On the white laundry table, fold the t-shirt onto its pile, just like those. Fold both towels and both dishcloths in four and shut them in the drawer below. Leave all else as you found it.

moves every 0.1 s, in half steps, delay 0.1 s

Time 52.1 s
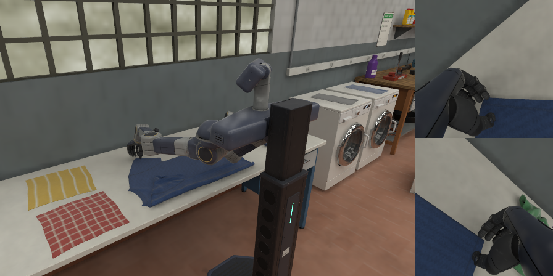C523 R517693676499600502437498578026t515527624i521566625m504568625r488569622l472571609e537667584 L400693625499600501563501422025t515472624i521434625m504431625r487431622l472428610e443630530

R502510499t500499500 L503510498t500502500
hold
hold
hold
hold
R502504499 L502502499501500502500
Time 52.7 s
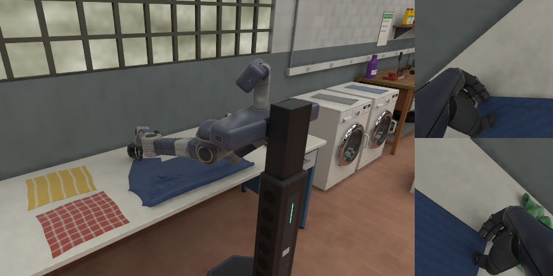C523 R517696676499600502437498578027t515526624i521568625m504568625r488569622l472571609e538668583 L399696625499600501563501422028t515474624i521432625m504432625r487431622l472429610e443632531

R502510499 L502508499
R502512499 L503512498
R502510499 L503510498
hold
Rt500501500i500498500m500498500r500498500l500498500 Li500499500r500503500l500503500
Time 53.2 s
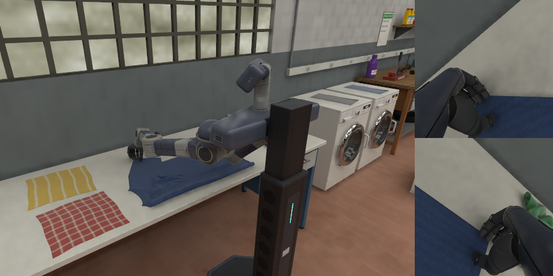C523 R517698676499600502437498578027t515526624i521568625m504568625r488569622l472571609e538669583 L399698625499600502563502422027t515474624i521432625m504432625r487431622l472429610e444633531

R502504499t500506499i500497499r500495500l500494500 L503504498t500494499i500503500m500502500r500506500l500506500
Rt501515497i500493499m500496499r500495500 Lt501485497i500507499m500504499
R502504496t502525492i499488497m500494498r500496500 L504502495t503475492i500513497m500507498
Rt503527489i499486496m500492497r500497500l500497500 L504502495t503471488i499516495m500509497r500503500l500503499
R504500495i500488496m500493498r500496500l500496500 L504500495t502480491i499512496m500508498r500503500l500504500
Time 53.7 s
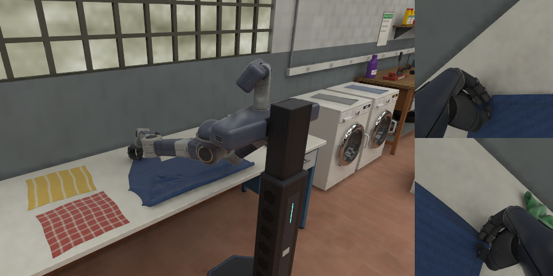C523 R518699676499600502437498578002t516544620i520559623m504562623r488563622l472565609e538669583 L400699625499600502563502422001t517455619i521442623m504437624r488437622l472435610e444633530

Rm500494499 L507500496t501489496i499509497r500504500l500504500
R505500497t502514494i500488496r500497500l501497500 L506500494t502492497i500510497m500503500r500504500l501504500
Rt502515494i499487496m500495499r500497500l501497500 L504500495t502491497i500511497m500503500r500504500l501504500
R503500498t502516493i499485495m501495499r500497500l500497500 L504500495m500503500r500503500
R503500498t502517492i499484494m501494498r500497500l500497500 Lt502490496i499513496m500504500r500503500l500503500
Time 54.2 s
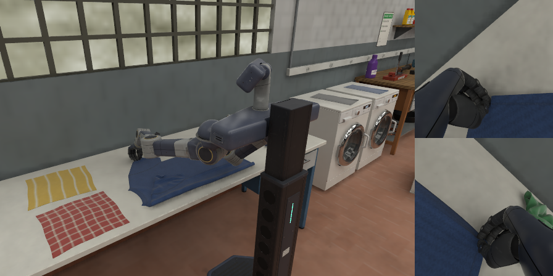C523 R518698675499600502437498578000t517547619i521560624m504557623r488558622l473560609e539670582 L400698624499600502563502422000t516449618i521442624m504445623r487443622l473441609e443633529

R504502495i499483494m501493498r500497500l500497500 L504502495m500504499r500503500l500503500
Rt502518491 L504502495t502487493i499515494m500505498r500503500l500503500
R502502496t502519490i498482493r500498500l500498500 L504502495t503483491i500517493m501505498r500503500
R503502498t502520489i497482493m500493497r500498500 L504502495500500500500l500502500
R503502498t502521489i497481493l500498500 Lt503483491i499517493m501505498
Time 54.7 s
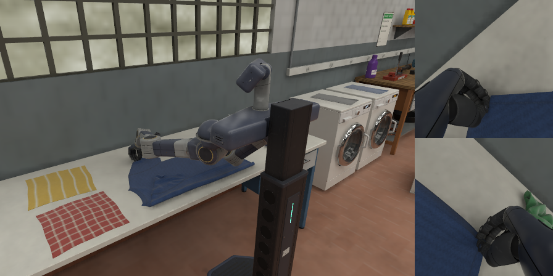C523 R519698674499600502437498578000t517547620i523559625m505556624r488554622l472556609e539670582 L401698623499600502563503422000t516449619i522444624m504447623r487447622l473445609e442633528

Rm500493497 Li497517493m500505498r500501500
Ri499480492m500493497r500499500 Lt499509506i498502501m499501502r500505500l500505500
Rt503522488m500492497r500499500l500499500 Li500503501
Lt500506504i500505500m500502501
Rr500499500 Lt500500501i500507499m500504500
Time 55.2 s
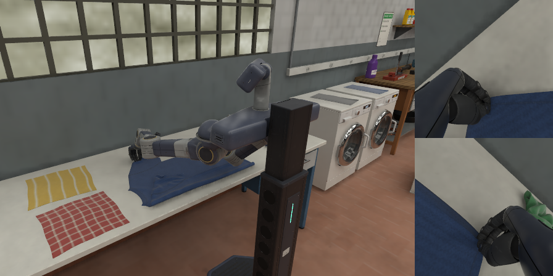C523 R519698674499600502437498578000t516547620i521559626m503555624r488552622l472554609e539670582 L401698623498600503563503422000t515455624i521444626m504448625r487452622l472450610e442633528

Ri499479492r500499500 Li500507499m500505500
Lt500497500i500507498
Rt503523488l500499500 Lt501492497i499507497m500502498
Ri501479491m501492496r500499500 L503500498t501494497i499505498m500500499r500499500l500499500
L503494498501500502500t500497498i499503499m500499499r500498500l500498500e498492501
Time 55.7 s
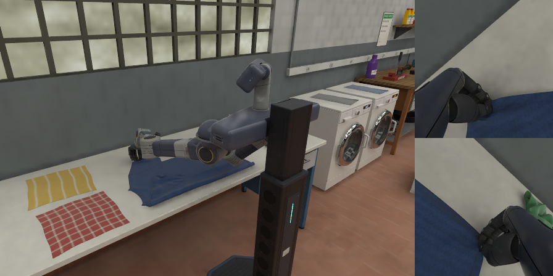C523 R519698674499600502437498578000t515547621i518559626m503554624r488551622l472553609e539670582 L401698623499600503563503422000t515456625i521448626m504451625r487453622l472451609e442633528

Rt504524487r500499500l500499500 L503488498502500503500t500508500i500495500m500492501r500490500l499488501
L502484499502500503500t500505501i500498500m500497500r500495500l500494500
Ri503478491 L503488498t501510500i500493499m501491500r500490500l500489500
Lr500493500l501495499
L503496501l500495499
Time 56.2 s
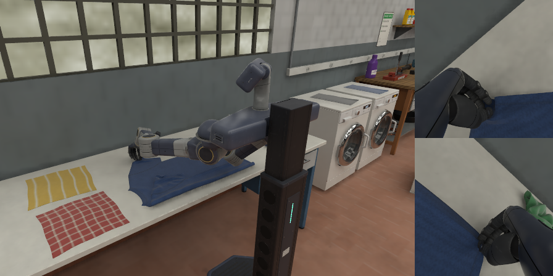C523 R519698674499600502437498578000t515547621i519559626m503555625r488550622l472552609e539670582 L401696623497600504563505422006t515464624i521443625m504443625r487443622l472440610e441630526

Rt503524487m502491496 Lt500502500m500498500
Ll500499500
Rr500499500 Lt500502500i500497500m500498500r500498500l500498500
Lt500502500m500497500l500498500
Lt500502500r500498500l500498500
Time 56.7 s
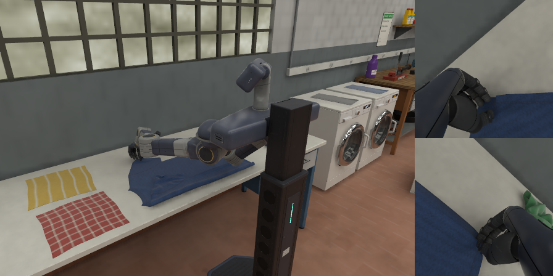C523 R519698674499600502437498578000t517547621i521559626m504554625r488550622l472552609e539670582 L401695623497600504563505422014t515468624i521439625m504439625r487438622l472436609e441630526

Lt500503500i500497500m500497500r500496500l500497500
Lr500497500
Lm500498500
Lt500502500i500498500m500498500r500498500l500498500
L503500498t500503500i500497500m500497500r500497500l500497500
Lr500498500
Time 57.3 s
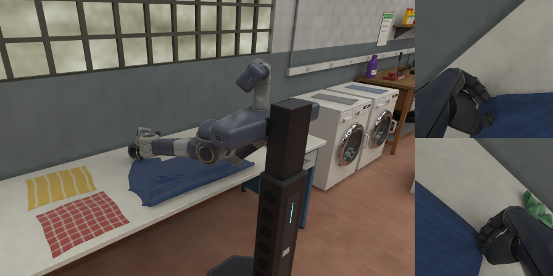C523 R519698674499600502437498578000t517547621i521559626m504554625r488549622l472552609e539670582 L401695623497600504563505422022t515471624i521435625m504434625r487434622l472432609e441630526

Lt500504500i500496500m500496500r500497500l500496500
hold
Lr500498500
Lt500503500i500498500m500498500r500498500l500498500
Lt500503500i500498500m500498500r500497500l500497500
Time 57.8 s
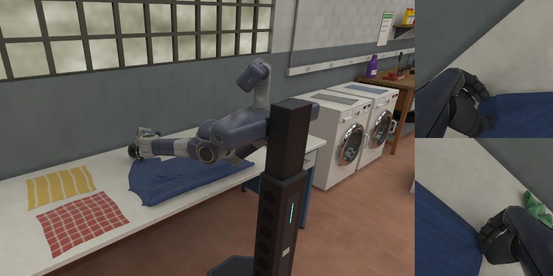C523 R519698674499600502437498578000t517548621i521559626m504554625r488549622l472552609e539670582 L401696623497600504563505422031t515476624i521430625m504430625r487430622l472427609e441630526

hold
hold
Rl500499500
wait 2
R502498499
R502490499
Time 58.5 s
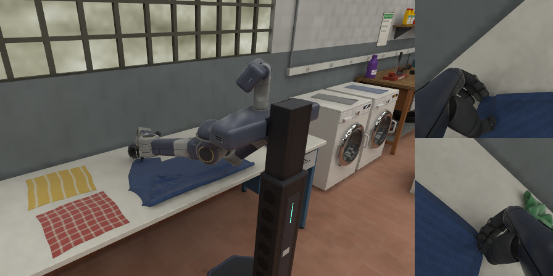C523 R519698674499600502437498578000t517548621i521559626m504554625r488549622l472551609e539670582 L401696623497600504563505422036t515478624i521428625m504428625r487427622l472425609e441630526

R502486499
R502484499 L503496498
R502488499
hold
hold
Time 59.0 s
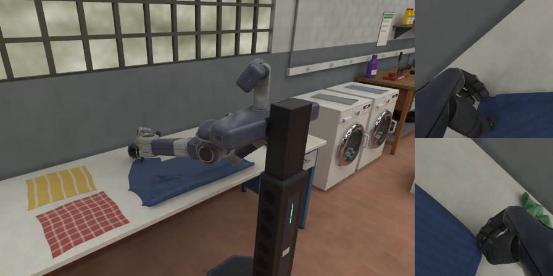C523 R519695674499600502437498578000t517548621i521559626m504554625r488549622l472551609e538669582 L401695623497600504563505422036t515478624i521428625m504428625r487427622l472425609e441630526

hold
L503504498
L503508498
L503508498
L506508499
L506510499
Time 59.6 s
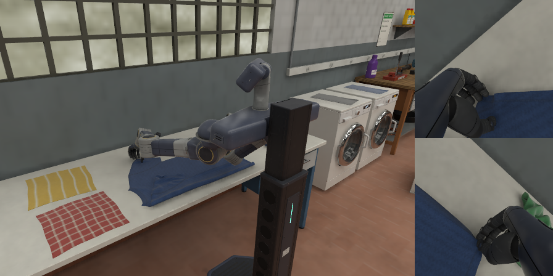C523 R519695674499600502437498578000t517548621i521559626m504554625r488549622l472551609e538669582 L401697623497600504563505422036t515478624i521428625m504428625r487427622l472425609e441631526

L506508499
L503506498
Lt501501501
L503506498
hold
Lt502502501
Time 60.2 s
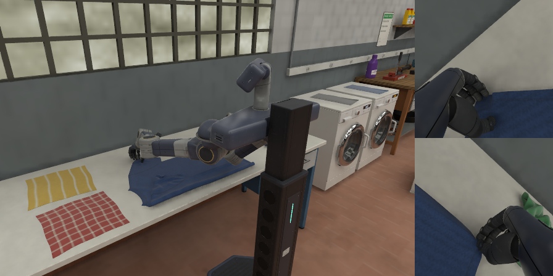C523 R519695674499600502437498578000t517548621i521559626m504554625r488549622l472551609e538669582 L402698623497600504562505422035t514478624i521428625m504428625r487427622l472425609e441632526

Lt502500500i500502500m500502500r500502500l500502500
Lt502495499r500506500l500506500
Lt502489498i500505499m500503499
Lt502486497i500506499m500503499
Lt501486497i499506499m500504499r500502500l500502500
Lt501488497i499506499m500504499r500502500l500503500
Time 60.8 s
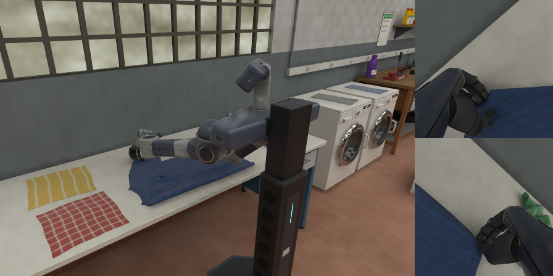C523 R519695674499600502437498578000t517548621i521559626m504554625r488549622l472551609e538669582 L402698623497600503562505422019t516467622i521434624m504431624r487433622l472430609e441632526

Lt500494499m500503500r500503500
Lt500500501i500502500m500502500r500504500l501504500
Lt500505502i501499501m500501501
Lt499506502r500503500l500503500
L503502498499500498500r500501500
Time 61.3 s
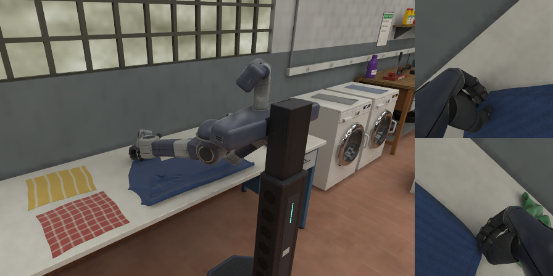C523 R519695674499600502437498578000t517548621i521559626m504554625r488549622l472551609e538669582 L402699623497600504562505422010t516461622i521438624m504435624r487437622l473435609e441632526

Lt499507502i500498501m500499501r500498500l500499500
L502502496t500505502i500497501r500501500l500501500
Lt500500501i499500500m500501500
Lt501493498i500504499m500502499
Lt501486496i500508498m500505499l500501500
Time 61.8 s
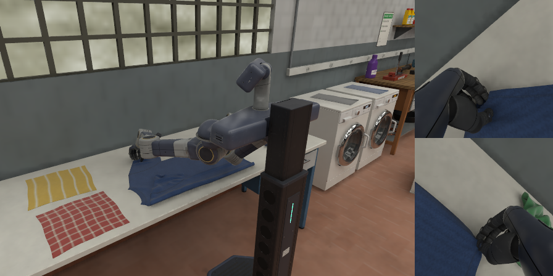C523 R519695674499600502437498578000t517548621i521559626m504554625r488549622l472551609e538669582 L402698623497600504562504422013t515464623i521436625m504436625r487439622l472437609e441632526

Lt502480492i500512497m500506498r500501500
Lt502483492m500506498l500501500
Lt503481491i499512496m500506498r500503500l500502500
Lt503483492l500503500
L503502498t503481490i499514494m500506498
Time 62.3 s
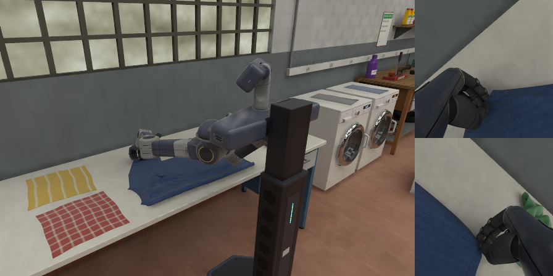C523 R519695674499600502437498578000t517548621i521559626m504554625r488549622l472551609e538669582 L402699623497600504562504422000t516454620i521440624m504441623r487441622l472439609e441632526

Lt503480489i499516494m500506498r500502500l500502500
L502502496
Lm501506498l500501500
Lt504479489i500517494m501506498r500501500l500501500
Lr500501500
Lm500507498l501501500
Lt503478488i499518493m500507497r500502500l501502500
Lm500507497
